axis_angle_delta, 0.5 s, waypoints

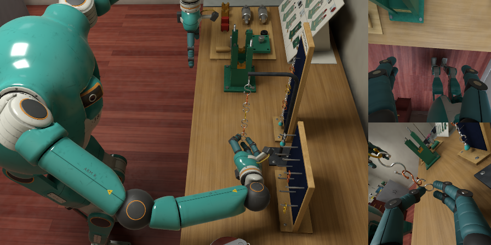R 595 -66 82, -9 96 -25, 74 -11 -66, 14, tips 0 -16 145, 12 15 147, -12 15 147. L 434 200 229, 0 0 -100, 0 -100 0, 126, tips 0 75 145, 12 -74 147, -12 -74 147. Base. Camera 514 -759 940, -9 66 -74, 100 7 -6

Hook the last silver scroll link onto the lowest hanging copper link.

right position: 0.0 0.0 -0.4; gripper: 1.2; thumb: 0.0 0.1 0.0; index: 0.0 -0.1 0.0; middle: 0.0 0.0 -0.1
left position: 0.0 0.0 0.0
base: 0.0 0.0 0.0
